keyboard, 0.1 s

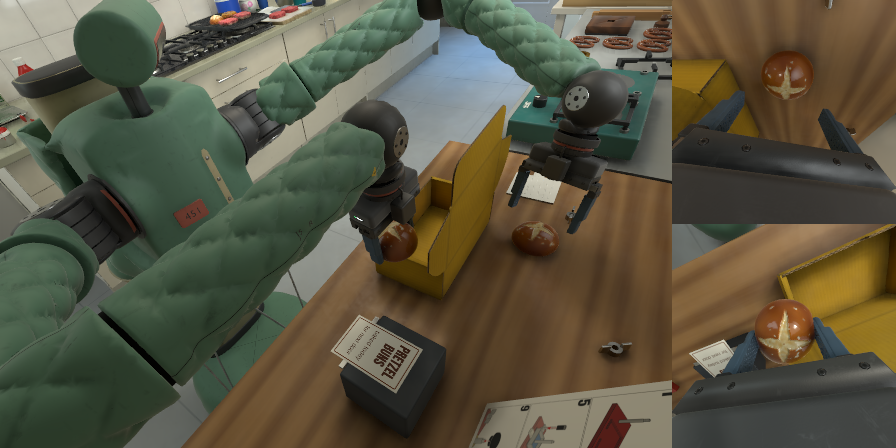R 29 436 438, 8 99 10, 69 -13 71, 72. L 320 500 530, -27 94 -22, 62 0 -78, 104. Base. Camera 1402, -10 66 75, 99 15 0

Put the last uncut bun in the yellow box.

R> d5 f1 w9 k1 x1 B 0 0 -0.1
